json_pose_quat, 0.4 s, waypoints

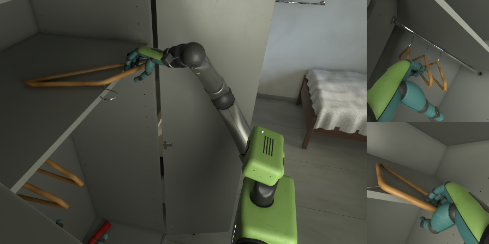R 533 -105 1676, 62 11 -78, 76 -33 56, 30, tips 15 24 124, 21 68 125, 4 70 125, -13 69 122, -28 73 110. L 497 339 1459, 34 -92 -18, -87 -23 -43, 96, tips 15 12 123, 21 -106 124, 4 -106 125, -13 -107 122, -28 -104 102. Camera 156 638 2094, 21 -77 -60, -96 -27 1
{"right": {"position": [0.533, -0.105, 1.676], "rotation": [0.148, 0.759, 0.560, 0.298], "gripper": 0.030, "thumb": [0.015, 0.024, 0.124], "index": [0.021, 0.068, 0.125], "middle": [0.004, 0.070, 0.125], "ring": [-0.013, 0.069, 0.122], "little": [-0.028, 0.073, 0.110]}, "left": {"position": [0.497, 0.339, 1.459], "rotation": [0.238, 0.513, -0.572, 0.594], "gripper": 0.096, "thumb": [0.015, 0.012, 0.123], "index": [0.021, -0.106, 0.124], "middle": [0.004, -0.106, 0.125], "ring": [-0.013, -0.107, 0.122], "little": [-0.028, -0.104, 0.102]}}

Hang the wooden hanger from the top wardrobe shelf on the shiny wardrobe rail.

{"right": {"position": [0.539, -0.107, 1.672], "gripper": 0.016, "thumb": [0.015, 0.030, 0.124], "index": [0.021, 0.061, 0.125], "middle": [0.004, 0.061, 0.125], "ring": [-0.013, 0.059, 0.122], "little": [-0.028, 0.063, 0.110]}}
